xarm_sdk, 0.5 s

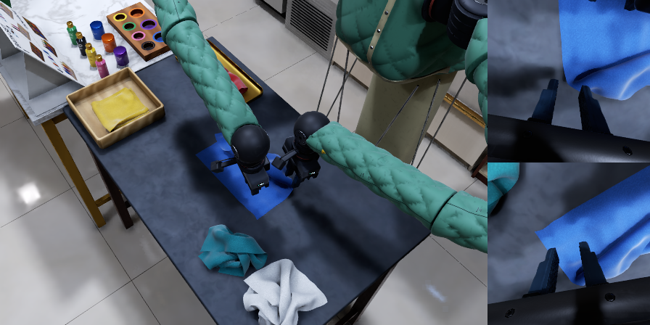R 637 165 96, -8 -8 -99, -12 -99 9, 29. L 529 200 92, 11 -8 -99, -15 -99 7, 29. Base. Camera 992 711 1104, -30 -50 -81, -86 51 0
right.set_servo_cartesian([637.2, 164.7, 96.0, 175.0, 4.2, -7.3])
right.set_gripper_position(222)
left.set_servo_cartesian([529.2, 199.8, 92.1, 176.2, -6.8, -7.9])
left.set_gripper_position(223)
base.move(0.0, 0.0, 0.0)

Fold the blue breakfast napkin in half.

right.set_servo_cartesian([653.2, 99.6, 110.5, 177.3, 2.8, -28.2])
left.set_servo_cartesian([555.9, 203.7, 106.2, 179.5, -4.4, -28.5])
